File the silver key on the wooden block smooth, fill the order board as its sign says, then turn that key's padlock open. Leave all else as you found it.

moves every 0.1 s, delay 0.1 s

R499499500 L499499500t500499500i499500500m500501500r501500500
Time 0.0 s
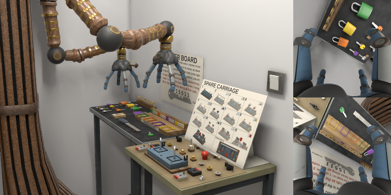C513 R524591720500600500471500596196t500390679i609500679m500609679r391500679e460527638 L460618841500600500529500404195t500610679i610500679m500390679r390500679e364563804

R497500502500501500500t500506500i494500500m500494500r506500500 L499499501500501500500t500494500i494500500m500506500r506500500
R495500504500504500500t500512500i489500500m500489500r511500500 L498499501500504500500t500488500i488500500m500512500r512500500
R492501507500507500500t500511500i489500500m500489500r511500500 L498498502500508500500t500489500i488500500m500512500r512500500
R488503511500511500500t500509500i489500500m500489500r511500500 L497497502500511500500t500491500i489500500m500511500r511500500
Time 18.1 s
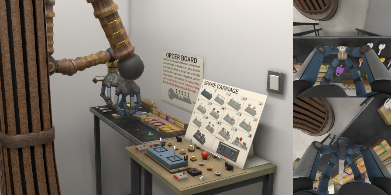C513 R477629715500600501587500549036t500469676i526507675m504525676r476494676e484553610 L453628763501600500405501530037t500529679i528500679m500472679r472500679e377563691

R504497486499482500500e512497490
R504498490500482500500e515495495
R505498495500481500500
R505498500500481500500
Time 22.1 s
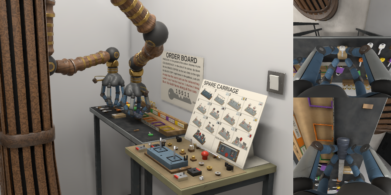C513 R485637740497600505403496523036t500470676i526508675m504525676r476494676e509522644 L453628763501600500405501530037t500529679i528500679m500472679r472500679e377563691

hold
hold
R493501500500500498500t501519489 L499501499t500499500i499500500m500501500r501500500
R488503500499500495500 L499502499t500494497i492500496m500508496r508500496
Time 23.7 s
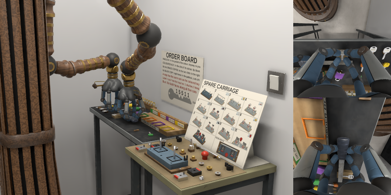C513 R479642741505600503403504524036t500470676i526508675m504525676r476493675e502524650 L452636763500600500405500530024t500523678i521500677m500479677r479500677e377563691

hold
hold
L499502499
L499506499
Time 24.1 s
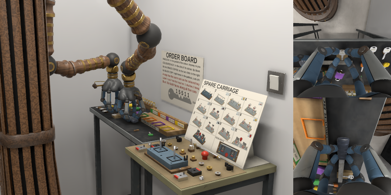C513 R479643741505600504403504524036t500470676i526508675m504525676r476493675e502524649 L452636763500600500405500530029t500525679i525500679m500476679r475500679e377563691

L499509498
L499509498
L499507499
L499504499
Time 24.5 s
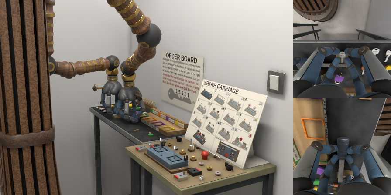C513 R479643741505600504403504524036t500470676i526508675m504525676r476493675e502524649 L452640763500600499405500530029t500525679i525500679m500476679r475500679e377563691

hold
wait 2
L500500499
L500501499
Rt501519489r519521489
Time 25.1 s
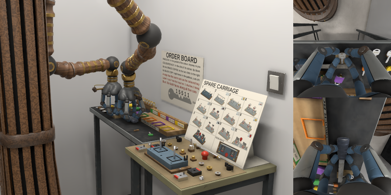C513 R479643741505600504403504524036t500470676i526508675m504525676r476493675e502524649 L452641763500600500405500530029t500525679i525500679m500476679r476500679e377563691

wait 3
L499499498t500497500i497500500m500502500r502500500
Lt500495500i495500500m500505500r504500500
L500499499t500495500i495500500r505500500
L500499499t500495500i494500500m500505500r505500500
Lt500495500i494500500m500505500r505500500
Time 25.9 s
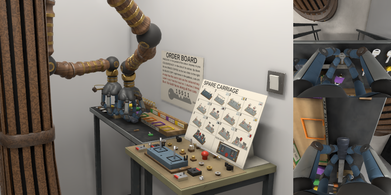C513 R479643741505600504403504524036t500470676i526507675m504525676r476493675e502524649 L452641763500600500405500530020t500520679i521500679m500480679r479500679e377563691

Lt500495500i494500500m500501500r503500500
Lt500494499i494500499r500500499
Lt500494500i494500500m499500499
Lt500495500i494500500
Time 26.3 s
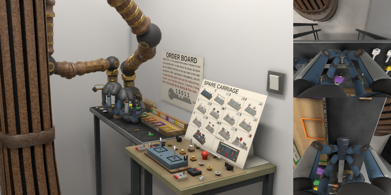C513 R479643741505600504403504524036t500470676i526507675m504525676r476493675e502524649 L452641763500600500405501530013t500513679i514500679m501480680r480500679e377563691

Lt500495500i495500500
Li495500499m500502499
Lt500496497i494501496m500506497r506500497
Lt500497497
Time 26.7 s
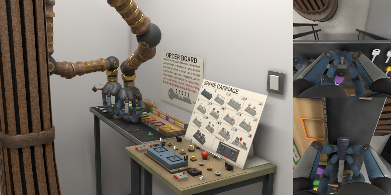C513 R479643741505600504403504524036t500470676i526507675m504525676r476493675e502524649 L452640763500600499405500530010t500510679i512499680m500480679r479501679e377563691

hold
hold
Lr505499498
hold
Lt500496498i492501496m500508497r507499497
Lt500492495i486501492m500514493r513499493
Lt500487492i479501487m500521488r520499489
Lt500486492i478501486m500522487r521499488
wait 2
R500500499
R500500501
R495500509
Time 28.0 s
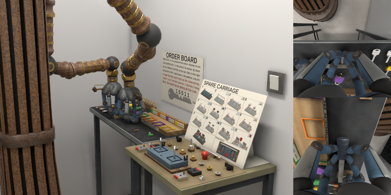C513 R479643741505600504403504524036t500470676i526507675m504525676r476493675e502524649 L452641763500600500405501530010t500510679i512499679m500480679r479501679e377563691

R491500514
R497500502 L500500499t500488493i481501488m500519489r519499490
R507499485 Lt500490494i483501490m500517491r517499492
R512499475e518501482 Lt500488493i481501488m500519489r519499490
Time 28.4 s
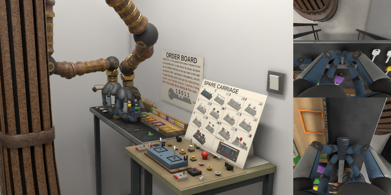C513 R478643742505600504403504524036t500470676i526507675m504525676r476493675e501524650 L452641763501600499405501530010t500510679i512499679m500480679r479501679e377563691

R512499476 Lt500487492i479501487m500521488r520499489
R503499494 Lt500486492i478501486m500522487r521499488
R492500513 Lt500486491
R486501522
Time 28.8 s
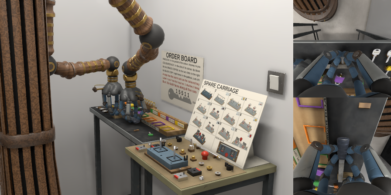C513 R480643740505600504403504524036t500469676i526507676m504525676r476493675e502524649 L452640763500600500405500530010t500510679i512499679m500480679r479501679e377563691

R488501520
R497499503
R507498484
R513499474
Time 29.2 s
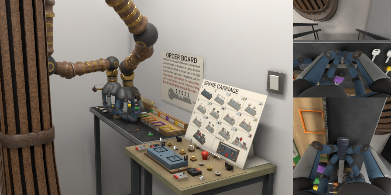C513 R478642742505600504403504524036t500470676i526507675m504525676r476493675e501524650 L452641763501600499405501530010t500510678i512499679m500480679r479501679e377563691

R512499476e515501484
R502500494e501497502
R492500513e486496520
R486501522
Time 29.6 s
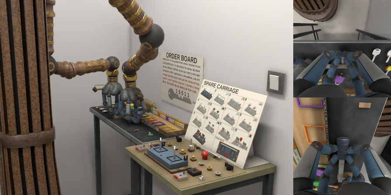C513 R480643740505600504403504524036t500469676i526507676m504525676r476493675e502524649 L453640763500600500405500530010t500510679i512499679m500480679r479501679e377562691

R488500519
R497500501
R508498484
R513498474
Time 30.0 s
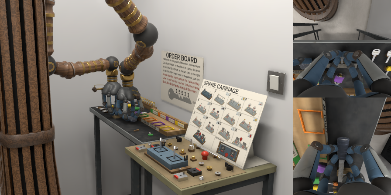C513 R478643742505600504403504524036t500470676i526507675m504525676r476493675e501524650 L452641764501600499405501530010t500510678i512499680m500480679r479500679e377563691

R512499476 L500500497501500500500
R502500494
R491500513
R486501522e479493529
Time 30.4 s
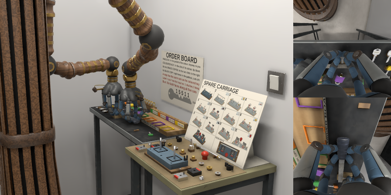C513 R480643738505600504403504524036t500469676i526507676m504525676r476493675e504525645 L453641763501600500405501530010t500510678i512499679m500480679r479501679e377563691

R488501520e481493526 L499500500
R497499504
R507499484
R512499474
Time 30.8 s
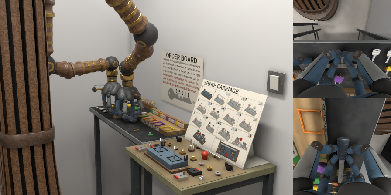C513 R478643742505600504403504524036t500470676i526507676m504525676r476493675e501524650 L452641763501600500405501530010t500510678i512499679m500480679r479500679e377562691

R512499475
R502499493
R492500512
R486501522
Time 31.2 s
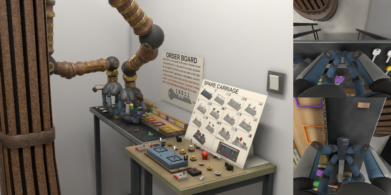C513 R479643739505600504403504524036t500469676i526507676m504525676r476493675e502525648 L453641763501600500405501530010t500510678i512499679m500480679r479501679e377563691

R488501520
R497499503
R507498484e512500490
R512499474e517501483
